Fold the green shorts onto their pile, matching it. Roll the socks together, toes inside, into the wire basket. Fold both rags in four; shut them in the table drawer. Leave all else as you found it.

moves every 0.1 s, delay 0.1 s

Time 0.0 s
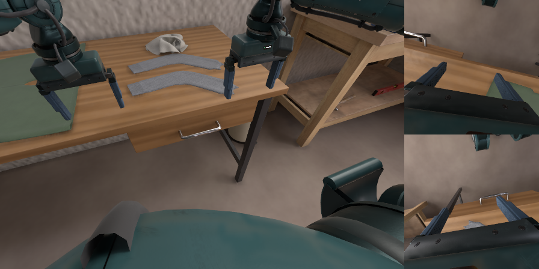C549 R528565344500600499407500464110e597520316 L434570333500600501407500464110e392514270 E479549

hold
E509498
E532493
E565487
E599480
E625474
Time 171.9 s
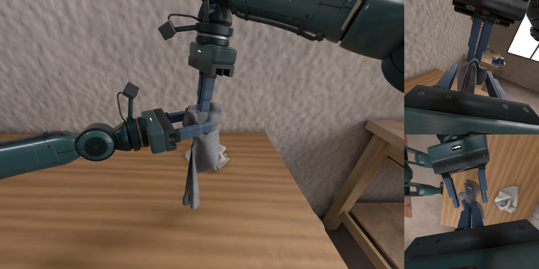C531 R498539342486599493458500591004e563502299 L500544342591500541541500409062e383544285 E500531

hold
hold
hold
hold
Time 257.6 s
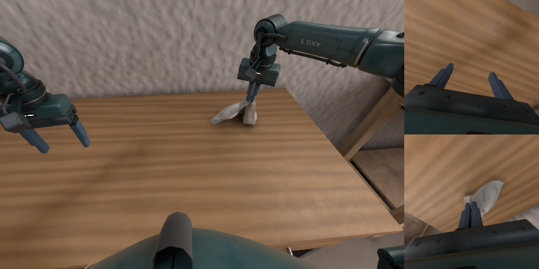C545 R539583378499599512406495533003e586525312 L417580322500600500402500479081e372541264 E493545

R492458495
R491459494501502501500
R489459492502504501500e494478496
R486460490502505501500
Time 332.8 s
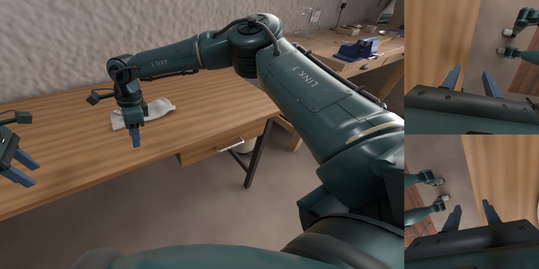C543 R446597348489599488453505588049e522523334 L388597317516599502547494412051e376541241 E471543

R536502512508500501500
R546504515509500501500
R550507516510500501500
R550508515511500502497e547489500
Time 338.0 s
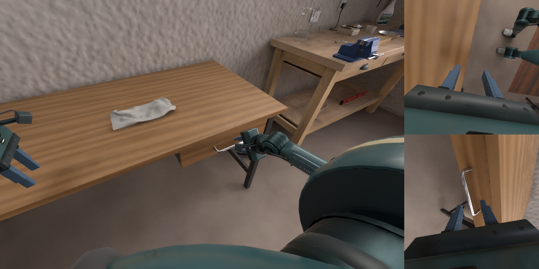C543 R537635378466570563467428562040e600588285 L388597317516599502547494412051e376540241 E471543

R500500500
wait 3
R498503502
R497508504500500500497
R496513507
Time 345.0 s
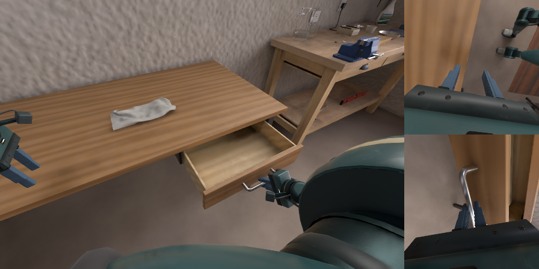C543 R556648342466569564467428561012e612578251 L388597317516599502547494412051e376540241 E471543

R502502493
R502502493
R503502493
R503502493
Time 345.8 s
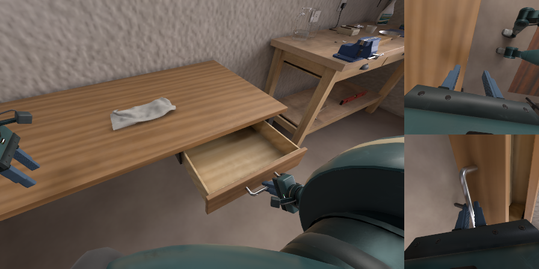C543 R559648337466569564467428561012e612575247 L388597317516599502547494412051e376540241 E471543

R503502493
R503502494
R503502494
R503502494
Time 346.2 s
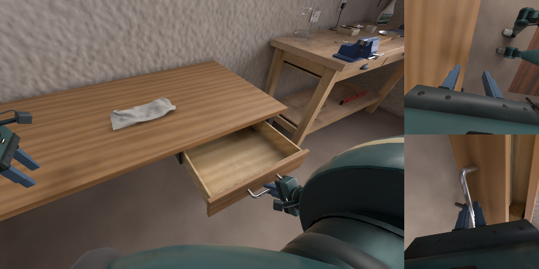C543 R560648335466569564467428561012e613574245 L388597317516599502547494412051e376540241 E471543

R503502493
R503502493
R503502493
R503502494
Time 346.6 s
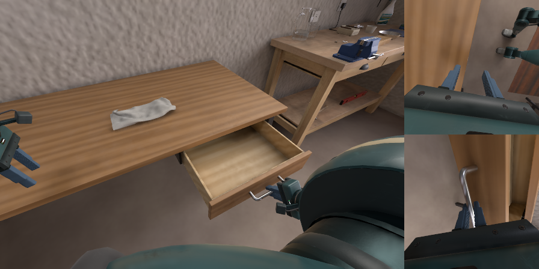C543 R561648333466569564467428561012e613572243 L388597317516599502547494412051e376540241 E471543

R503502494
R503502494
R503502494
R503502494
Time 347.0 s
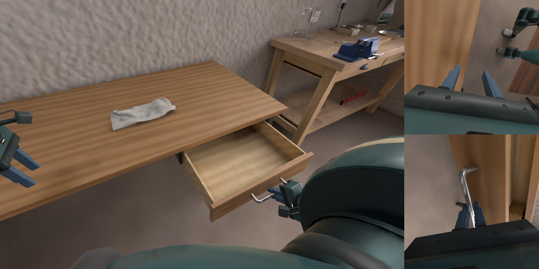C543 R562648331466569564467428561012e613571241 L388597317516599502547494412051e376540241 E471543

R504502493
R504502493
R503502494
hold
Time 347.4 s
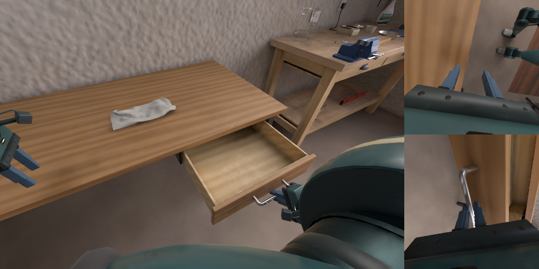C543 R563648328466569564467428561012e614569240 L388597317516599502547494412051e376540241 E471543

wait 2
E496498
E478489
E447475
E412459
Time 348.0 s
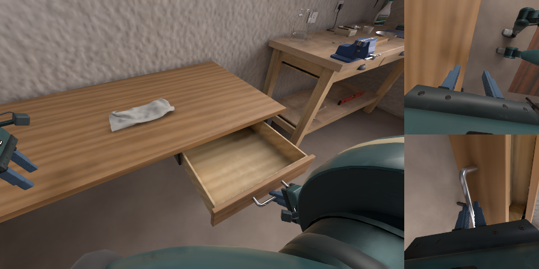C542 R561648329465569563466428560012e613569242 L387597315516599502549494413051e376541238 E470542

E385446
E370439
E372440
E391449
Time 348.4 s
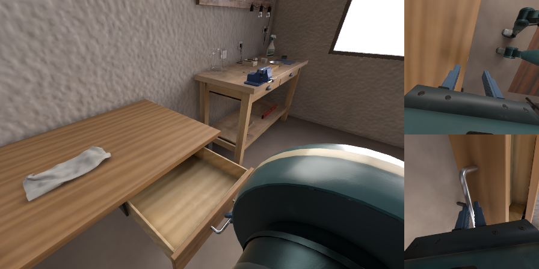C531 R515652344442569543444428541012e599573285 L361602260513599508580494440051e383545185 E446531

E423464
hold
hold
hold
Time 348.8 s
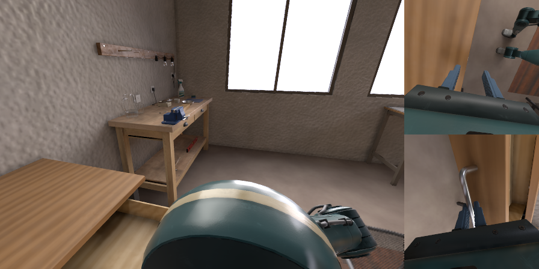C521 R470656341430569518433428517012e569578318 L359606205509599513597494475051e407549144 E424521

hold
hold
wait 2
E504500
E517500
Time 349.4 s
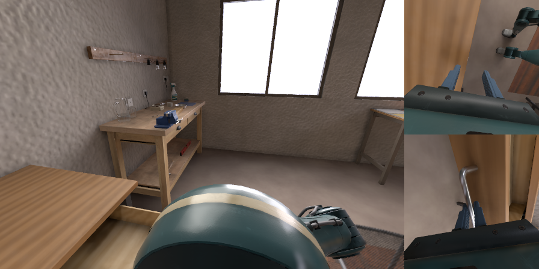C520 R468657340430569517433428516012e567578319 L360606202509599513597494477051e409549142 E423520

E538500
E563501
E588502
E611502
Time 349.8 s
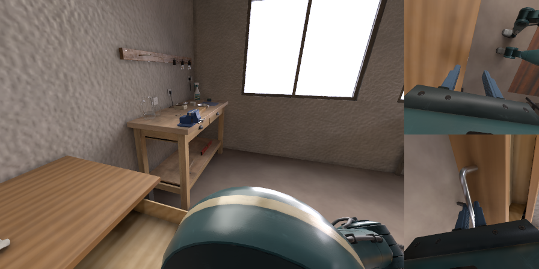C520 R487657344434569528436428527012e582578306 L358606225511599511592494461051e396549158 E432520

E632502
E650503
E665503
E676503
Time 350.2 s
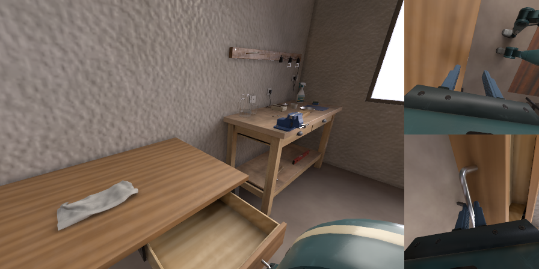C521 R551656332459569559460428557012e612578250 L378606300515599504557494418051e375549223 E464521

E683503
E685504
E684504
E678503
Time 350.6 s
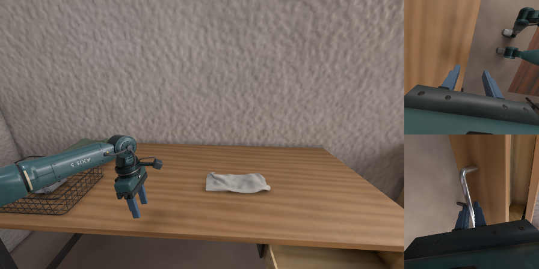C522 R610656265512569571511428568012e596577164 L464605363514599492484494401051e408549310 E509522

E668503
E654503
E636503
E616502
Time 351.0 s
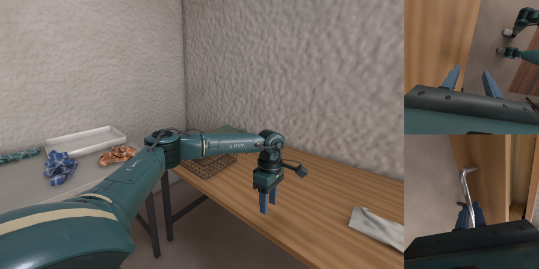C522 R608656183555569546553428545012e532577116 L562605352505599485424494436051e484548349 E549522

E593501
E568501
E541501
hold
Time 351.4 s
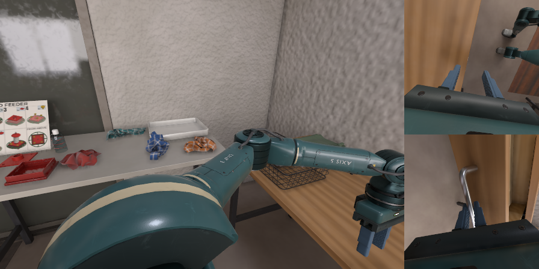C523 R583656145569569522566428521012e487577111 L605605319499599484405494470051e532548345 E572523

hold
hold
hold
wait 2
R499502500500500501524
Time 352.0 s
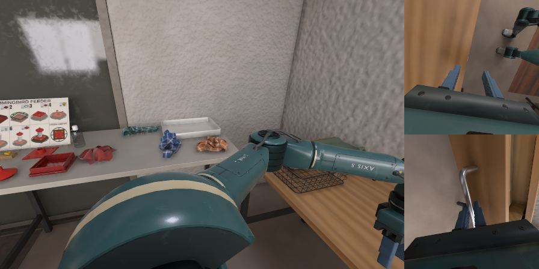C523 R579655141570569519567428518012e482577112 L609605314498599484404494474051e537548343 E574523

hold
hold
hold
hold
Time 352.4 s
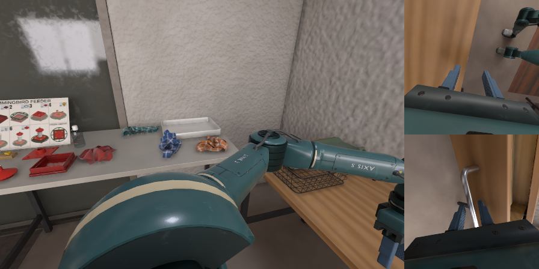C523 R579656141569570519568428518034e482577112 L609605314498599484404494474051e537548343 E574523

hold
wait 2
R494494498500500499500e491496504
R488488495500500499504e477496513
R489478494499500502500e472501521
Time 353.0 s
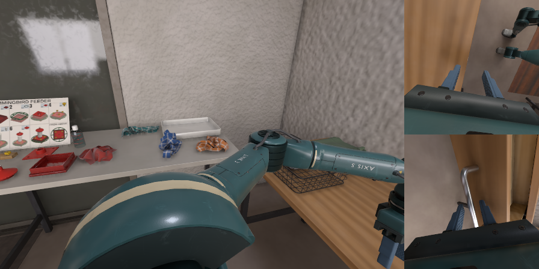C523 R578655141569570519567428518036e481576112 L609605314498599484404494474051e537548343 E574523

R495471493498499506506e476505521
R503467492497498509500e490508513
R510467490496498511505e506510501
R516469490495497512500e520515493
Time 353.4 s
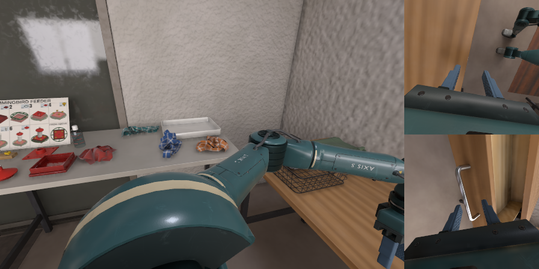C523 R576644137564575517572434520046e472577120 L609605314498599484404494474051e537548343 E574523

R518473493493495511506e530517489
R520478496492493511500e538519487
R522480498492492511504e546514482
R524481501492492510500e551501476
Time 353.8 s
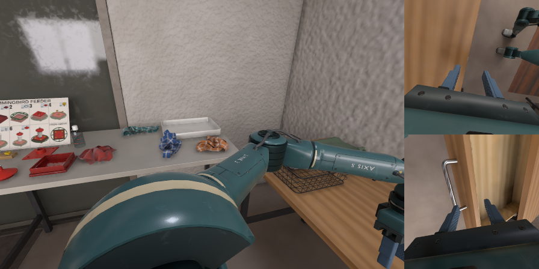C523 R584632134550586514580449531057e483584116 L609605314498599484404494474051e537548343 E574523

R525482505492491509500e554489473
R526484508493490508500
R527484511494488507500
R529484514494487505500
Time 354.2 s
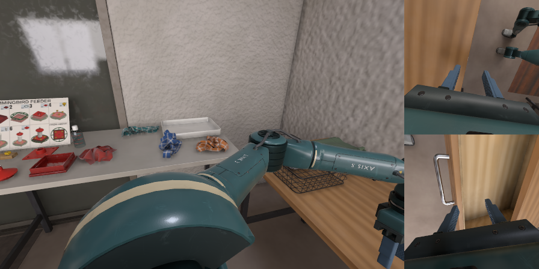C523 R594625136536593511581464547061e505581105 L609605314498599484404494474051e537548343 E574523

R530484517494486505503
R530485518495487505500
R529486519495487505500
R526488518496488504500
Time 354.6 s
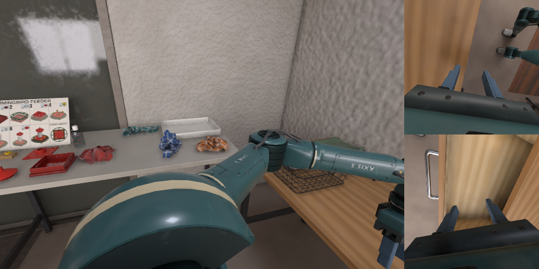C523 R607619143526596509572475564064e529567099 L609605314498599484404494474051e537548343 E574523

R522490514496490503500e548416509
R519492514496492503500e543425519
R520493517496490504500
R522493521497488505500
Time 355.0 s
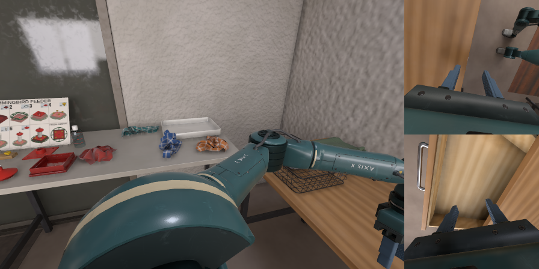C523 R617614149520598505563483576064e550535102 L609605314498599484404494474051e537548343 E574523

R523492524497486504500
R521493526497485503500
R520493528498485502500
R518493530498485502500
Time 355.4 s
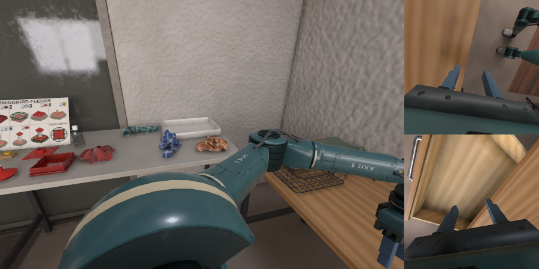C523 R626611158513599503548491587064e566522116 L609605314498599484404494474051e537548343 E574523

R517493533498485502500
R515494535498485502500
R514496536498485502500
R512497537498485502500
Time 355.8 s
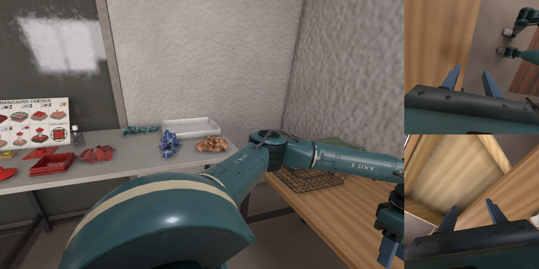C523 R634608172509600503529495596064e577518128 L609605314498599484404494474051e537548343 E574523

R510498534498487502500
R507498528499489501500
R504499518499493501500
hold
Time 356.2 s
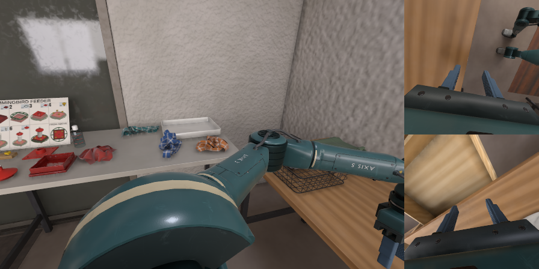C523 R638607185506600501510498599064e584518141 L609605314498599484404494474051e537548343 E574523

hold
hold
hold
hold
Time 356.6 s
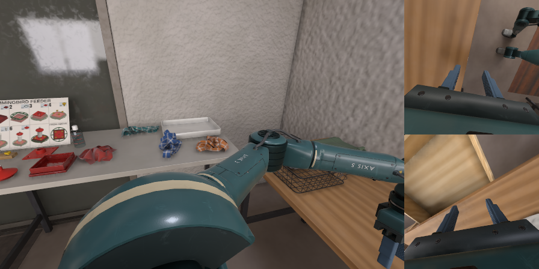C523 R638607187505600501507499600064e585518143 L609605314498599484404494474051e537548343 E574523

R501500499
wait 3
E495501
E478504
E452509
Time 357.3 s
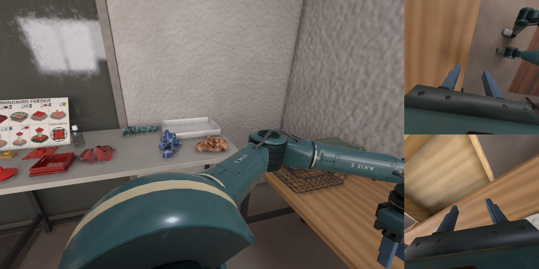C523 R639607188505600501507499600064e585518143 L609605314498599484404494474051e537548344 E574523

E422515
E393521
E367526
E348530
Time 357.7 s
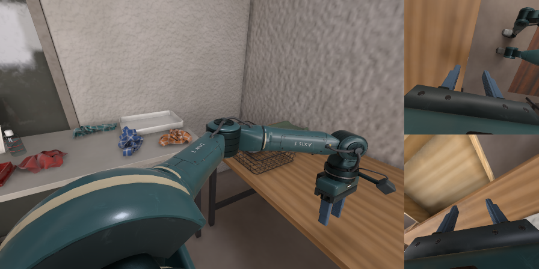C526 R644606227505600502480499598064e604517169 L581604341503599484414494449051e504547350 E559526

E335532
E329533
E331533
E340531
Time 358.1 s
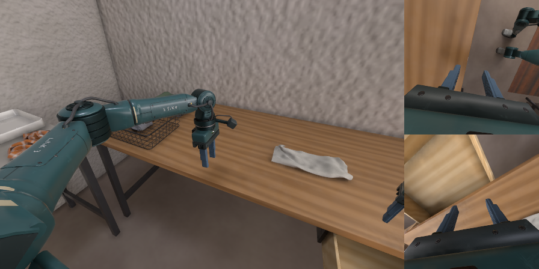C533 R613603318502600505424499565064e617514248 L493601369512599489464494407051e427544328 E521533

E356528
E378524
E406518
E438512
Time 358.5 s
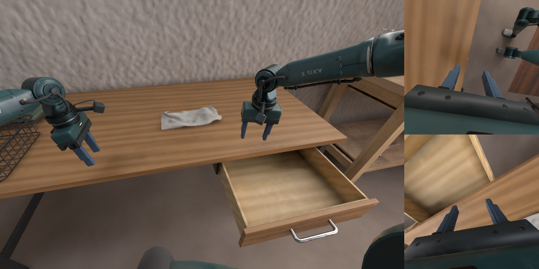C540 R536600370499600505400499506064e581512317 L410598338516599498527494404051e381541266 E484541

hold
hold
hold
hold
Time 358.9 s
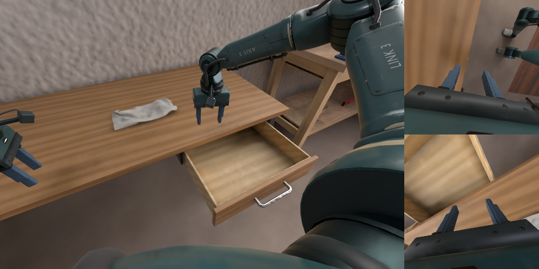C543 R506599375498600505401499485064e561511333 L389597318516599502547494412051e376540241 E472543

hold
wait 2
B502501500
B506506500
B511514500
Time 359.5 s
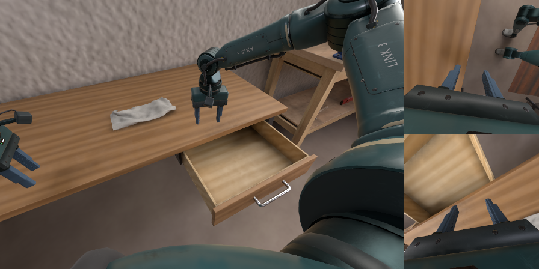C543 R505599375498600505401498485064e561511333 L388597317516599502547494412051e376540241 E471543

B517522500
B522527500
B525531500
B527533500
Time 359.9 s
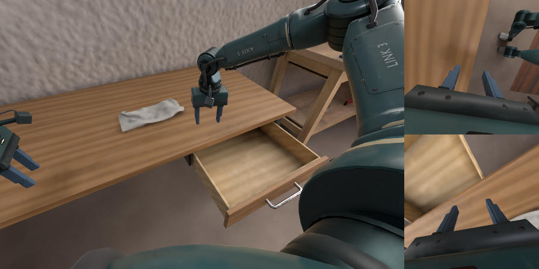C543 R505599375498600505401498485064e563511333 L388597317516599502547494412051e378540240 E471543

B527535500
B527534500
B525531500
B521526500
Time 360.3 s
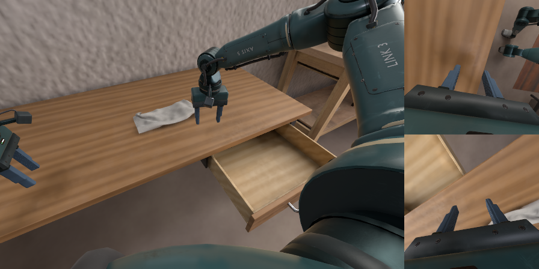C543 R505599375498600505401499485064e563511333 L388597317516599502547494412051e378540240 E471543

B516520500
B511513500
B506506500
B507502500
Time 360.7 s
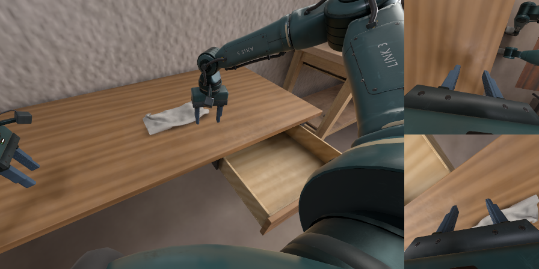C543 R505599375498600505401499485064e561511333 L388597317516599502547494412051e377540241 E471543

B517501500
B532502500
B546504500
B556505500
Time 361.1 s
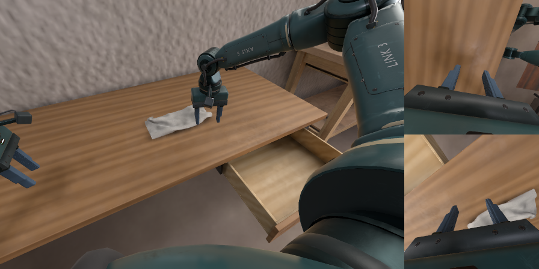C543 R505599375498600505401498485064e562511331 L388597317516599502547494412051e377540239 E471543

B561505500
B561505500
B557505500
B548504500
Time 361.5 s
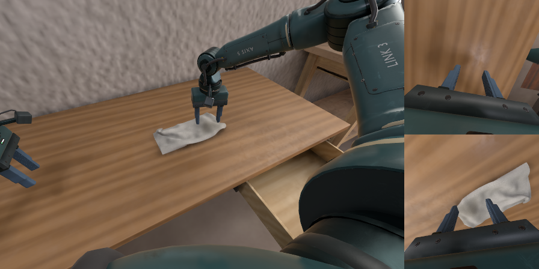C543 R505600375498600505401499485064e562511330 L388597317516599502547494412051e378540238 E471543

B537503500
B523502500
hold
hold
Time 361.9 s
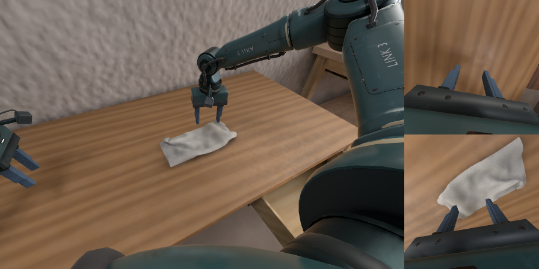C543 R505600375498600505401499485064e561511332 L388597317516599502547494412051e376540240 E471543

hold
hold
hold
hold
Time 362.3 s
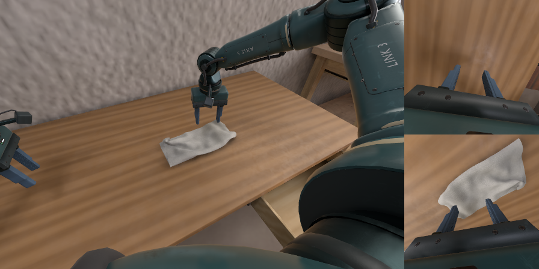C543 R505599375498600505401499485064e561511333 L388597317516599502547494412051e376540241 E471543

hold
hold
R502499501500501500500
R506497502500502500500
R511494503500504501500
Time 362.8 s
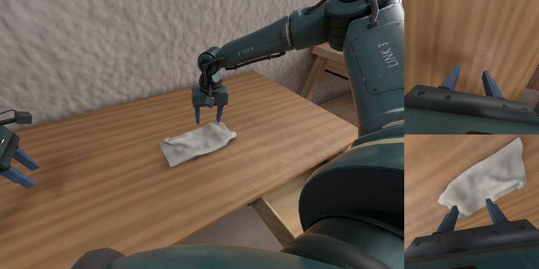C543 R505599375498600505401499485064e561511333 L388597317516599502547494412051e376540241 E471543

R516491505500506501500
R522488506500507501500
R527486506499509502500e520492491
R531485505498511503500e523492489
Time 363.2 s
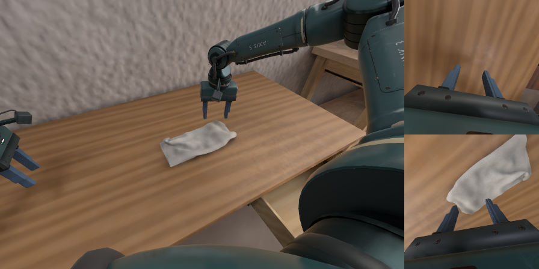C543 R513595377497600505400497494064e566509331 L388597317516599502547494412051e376540241 E471543

R533484503498512503500e526493487
R536484501498514504500e531496485
R537484498497515506500e534498482
R537486494495515508500e536502480
